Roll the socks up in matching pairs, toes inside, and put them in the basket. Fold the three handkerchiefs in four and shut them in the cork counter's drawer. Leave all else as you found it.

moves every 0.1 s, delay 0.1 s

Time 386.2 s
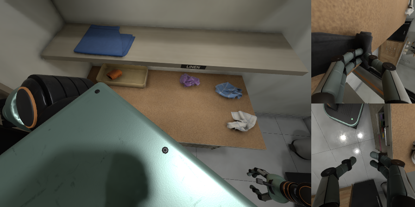C562 R610664237495599509528493596032t500475645i512524647m488524646e584607158 L437697322571565473561424477000t500510647i512492647m488493647e389593294 E540562

L493503503500503498500
L493503503499503498500
L493503503499503498500
L494502503499503498500
L494502503499503498500
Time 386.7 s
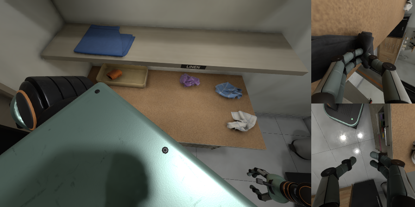C562 R610664237495599509528493596032t500475645i512524647m488524646e584607158 L434698323572562469557422475000t500510647i512492647m488493647e393598295 E540562

L494502502499502498500
hold
L499500500500501499500
hold
hold
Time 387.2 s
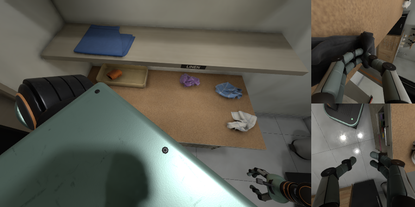C562 R610664237495599509528493596032t500475645i512524647m488524646e584607158 L432699324572560466554420474000t500510647i512492647m488493647e396601297 E540562

hold
hold
hold
L500499499
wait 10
L498500501
L496500502499501499500
L495500502
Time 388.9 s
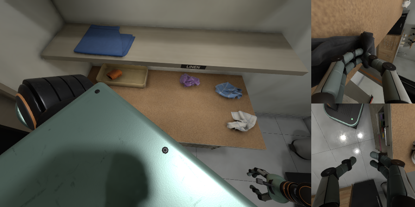C562 R610664237495599509528493596032t500475645i512524647m488524646e584607158 L432699325572560466554420474000t500510647i512492647m488493647e396601297 E540562

L495501502500501499500
L495501502500501499500
L495501502499502499500
L495501502
L495501502500501499500
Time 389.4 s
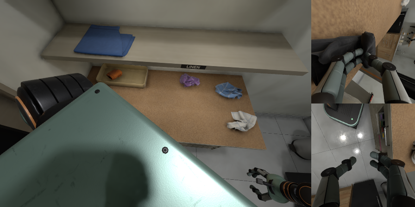C562 R610664237495599509528493596032t500475645i512524647m488524646e584607158 L429700326573558463552418474000t500510647i512492647m488493647e400604300 E540562

hold
L499499500
hold
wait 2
L499499500500500501500t500476486i500517491m500517491
L499498500501500502500t500493494i500503496m500502496
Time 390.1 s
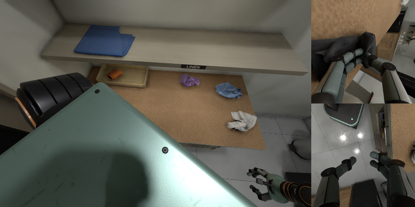C562 R610664237495599509528493596032t500475645i512524647m488524646e584607158 L428700326573557463551418474000t500510647i512492647m488493647e400605300 E540562

L499497500502500503500t500511498i500488499m500487499
L499496500t500516499i500483500m500482500
L499496500501500502500t500518500i500482501m500481500
L499497500501500503500t500510501i500490501m500490501
L499497500501500503500t500503500i500497500m500497500
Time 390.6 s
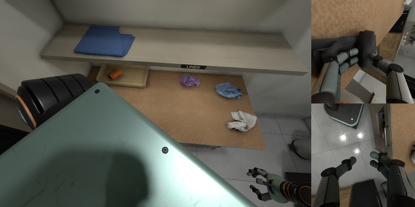C562 R610664237495599509528493596032t500475645i512524647m488524646e584607158 L427699327570561464554421472029t500524645i512478646m488478646e397601299 E540562

L499497500502500503500t500499500
L498494501502502507500i500501500
L498492501501504511500
L498491501501504512500
L498491501501504512500
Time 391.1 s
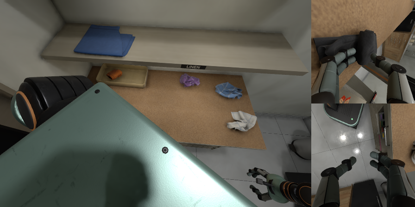C562 R610664237495599509528493596032t500475645i512524647m488524646e584607158 L426697327562569463562428469035t500526645i512475646m488474646e392594300 E540562

L497491501501504513500
L498491501501505513500
L501491500500505514500
L504491499499505517500
L505492498499505518500
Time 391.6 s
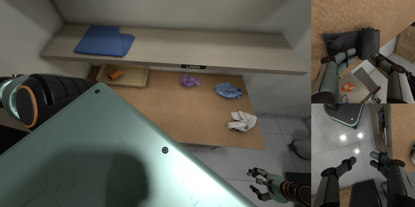C562 R610664237495599509528493596032t500475645i512524647m488524646e584607158 L425693328541582460574445462035t500526645i512475646m488474646e387581307 E540562

L505492498500505518500
L506492497503503518500
L508493495506501517500
L509494494508500517500
L509495494509499516500
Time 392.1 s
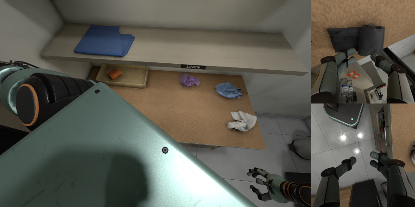C562 R610664237495599509528493596032t500475645i512524647m488524646e583607158 L428689326509592462585473455035t500526645i512475646m488474646e387574313 E540562

L510496494512499514500
L510498493515500511500
L510499493517501509500
L510500493517501509500
L510500493517501510500
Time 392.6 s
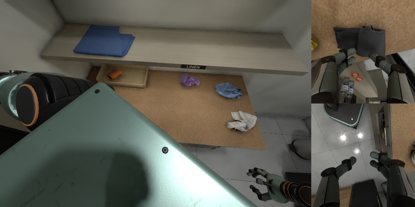C562 R610664237495599509528493596032t500475645i512524647m488524646e583607158 L433688324486598487588506453035t500526645i512475646m488474646e386584300 E540562

L510499494516501509500
L506499496511500506500
L502499499
hold
hold
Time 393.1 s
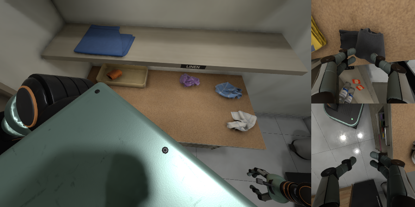C562 R610664237495599509528493596032t500475645i512524647m488524646e583607159 L436688323476597505586524456035t500526645i512475646m488474646e389595285 E540562

hold
hold
L501504498503499503500t500503500i500497500m500498500
L503508498505498506500
L504510497507498508500m500498500
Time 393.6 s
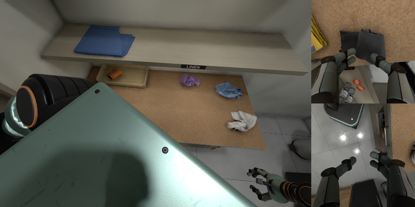C562 R610664237495599509528493596032t500475645i512524647m488524646e584607158 L436690322473596507586527457037t500528645i512474646m488474646e393601277 E540562

L503510498507498508500
L503511498507498508500
L503510499506499507500
L502506499504499504500
hold
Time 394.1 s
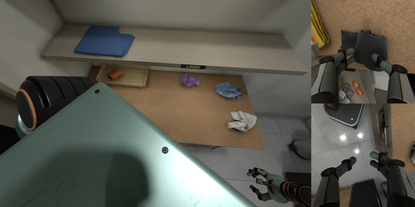C562 R610664237495599509528493596032t500475645i512524647m488524646e583607158 L438694322461591516583542463040t500529645i512472646m488472646e406612263 E540562

hold
L499500500
hold
hold
L501502499500499500500
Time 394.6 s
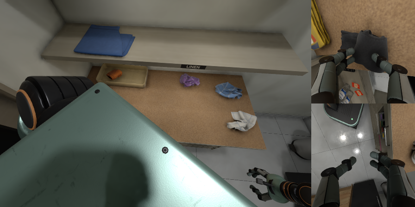C562 R610664237495599509528493596032t500475645i512524647m488524646e583607158 L438695322460590517583543464040t500529645i512472646m488472646e407613262 E540562

L503505498500498500500t500496499i500503499m500503499
L504506498500498500500t500501500i500500501m500500501
L504506498500498500500t500497500i500502500m500502500
L504505498500498500500t500501501i500500501m500499501
L504505498500497500500
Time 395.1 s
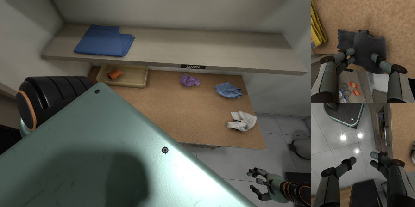C562 R610664237495599509528493596032t500475645i512524647m488524646e583607158 L440698321459590516584543467036t500527645i512474647m488473647e411615260 E540562

L502505499
L500504500
L499504500
L499504500t500501500
L499504500
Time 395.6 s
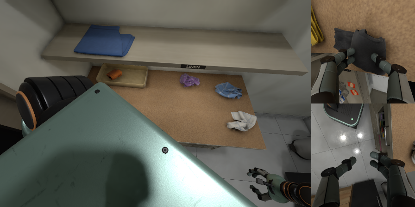C562 R610664237495599509528493596032t500475645i512524647m488524646e583607158 L440700321459590515584544469038t500528645i512473647m488473647e413616260 E540562

L499503500t500502501
L499503500
L499503500
L499503500
hold
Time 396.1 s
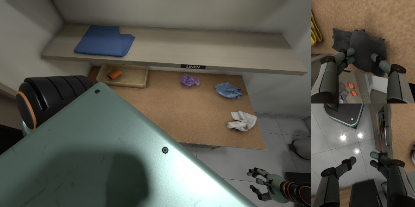C562 R610664237495599509528493596032t500475645i512524647m488524646e583607158 L440701321459590515585543469037t500527646i512473647m488473647e414617260 E540562

hold
L498502500t500497500i500505499m500505499
L498503500t500495500i500506499m500506499
Lt500495500i500506500m500506500
L497503501t500495500i500505500m500505500
L497503501t500496500i500505500m500505500
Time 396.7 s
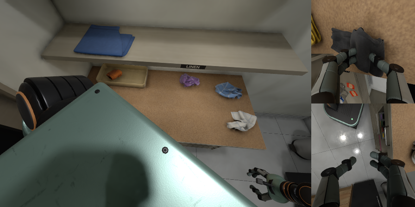C562 R610664237495599509528493596032t500475645i512524647m488524646e583607158 L440702321459590515585543469025t500521645i512479647m488479647e414617260 E540562

L497503501t500496500i500506500m500505500
L497503500t500496501i500506500m500505500
L496503500t500496501i500506500m500505500
L496504500t500496500i500507499m500506499
L496504501t500495500i500507499m500506500
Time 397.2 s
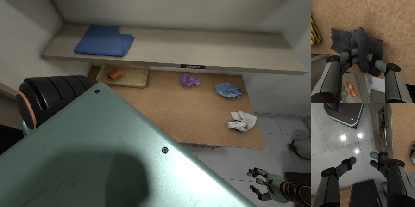C562 R610664237495599509528493596032t500475645i512524647m488524646e583607158 L440703321460590515585543469016t500517646i512483648m488484647e414617260 E540562

L496504501t500495500i500508499m500506500
L496504501t500501500m500506500
L496505501t500501500i500505499m500507499
Li500503499m500508499
Li500503498m500508498
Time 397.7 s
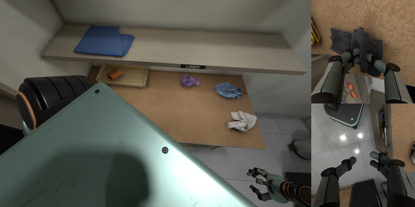C562 R610664237495599509528493596032t500475645i512524647m488524646e583607159 L440703321460590515585543469011t500515645i512486648m488488648e414617261 E540562

Li500505498m500504498
Lt500491496i500512495m500511495
Lt500482492i500519492m500518492
Lt500476488i500524489m500522489
Li500522490
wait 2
L495500501499501497500
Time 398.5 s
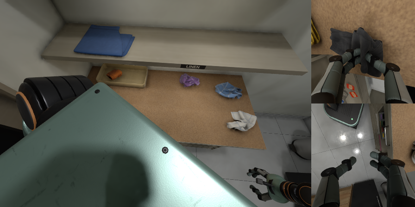C562 R610664237495599509528493596032t500475645i512524647m488524646e583607159 L440703321459590515585543469006t500513644i512489647m488491647e414617261 E540562

L494497501498501494500
L493496502497501493500
L494494502497501492500
L495493501497501492500
L496493501497501492500
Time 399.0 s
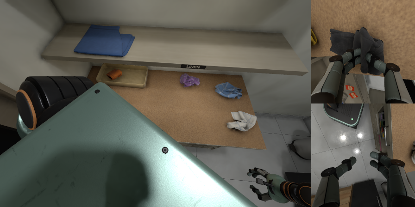C562 R610664237495599509528493596032t500475645i512524647m488524646e583607158 L438701321470595512588532466006t500513644i512490647m488491647e405611266 E540562

L497492501497501492500
L497492501496502492500
L497494501493502490500
L496495502491502488500
L495495502489502487500
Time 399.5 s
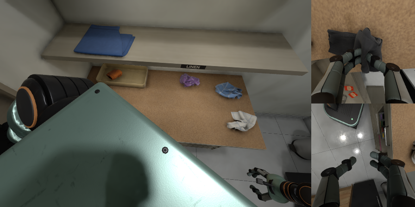C562 R610664237495599509528493596032t500475645i512524647m488524646e583607158 L437698322488599502591512460006t500514645i512491646m488492646e389596283 E540562

L496496502488501486500
L496496502488501486500
L496495501488502486500
L496495501489502486500
L496496502489502486500
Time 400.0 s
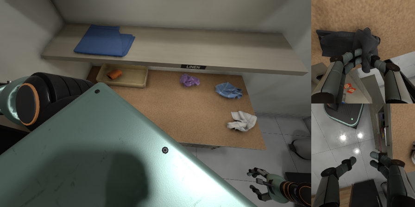C562 R610664237495599509528493596032t500475645i512524647m488524646e584607158 L436696322510598483589484458006t500515645i512492646m488493646e385582300 E540562

L496498502491501486500
L495500502493500485500
L493501502495499485500
L493501502495500485500
L494501502495500484500
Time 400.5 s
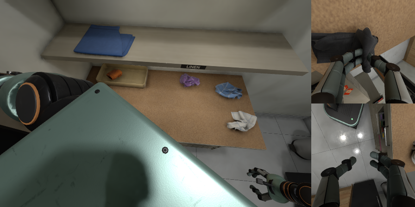C562 R610664237495599509528493596032t500475645i512524647m488524646e584607158 L433695324533590471582457461005t500515645i512492646m488493646e385578305 E540562

L495502502495500484500
L494502502495500484500
L495501501496500486500t500475487
L497500500498500491500
hold
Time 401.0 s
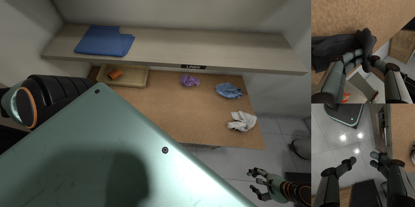C562 R610664237495599509528493596032t500475645i512524647m488524646e584607158 L431696325555575464567434466005t500515646i512493645m488494645e388588300 E540562

hold
hold
L500500500
L499500500499500499500
L498501500499500498500
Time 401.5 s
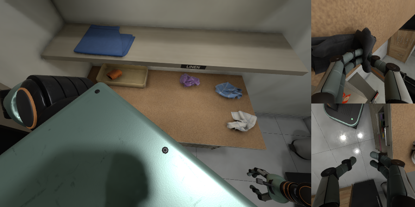C562 R610664237495599509528493596032t500475645i512524647m488524646e584607158 L431696325556574463566433466005t500515646i512493645m488494645e388589300 E540562

L496502501500499496500
L495502502500499495500
L494502502499499495500
L495502502499499495500
L495503501499499495500
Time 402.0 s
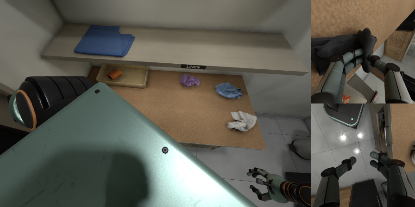C562 R610664237495599509528493596032t500475645i512524647m488524646e584607158 L428697326562569463562428468005t500515646i512493645m488494645e391593299 E540562

L495503502499499495500
L495502502499499495500
L495502502500499496500
L495502502499500497500
L494501502499501497500
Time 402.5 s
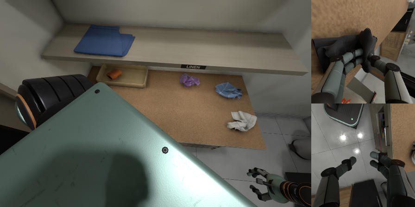C562 R610664237495599509528493596032t500475645i512524647m488524646e584607158 L426699327568563463555422470005t500515646i512493645m488494645e397600300 E540562

L494501503499501497500
L495501502499501498500
L495501502498501498500
L494501503498501497500
L496501502
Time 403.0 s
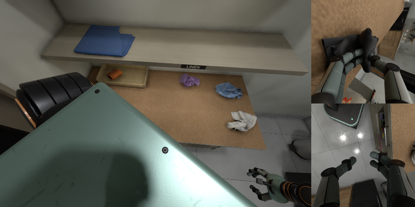C562 R610664237495599509528493596032t500475645i512524647m488524646e584607158 L423700329571558460551419472005t500516646i512493645m488494645e403606305 E540562

L498500501499500498500
hold
L500499499500500500500
hold
hold
